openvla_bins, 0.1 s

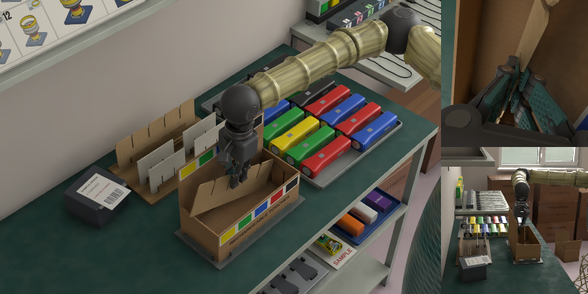R 39 73 1630, -2 72 69, -71 -50 50, 3. Base. Camera 2108, -1 -72 -69

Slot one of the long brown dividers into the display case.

127 121 122 128 128 130 0 128 128 128
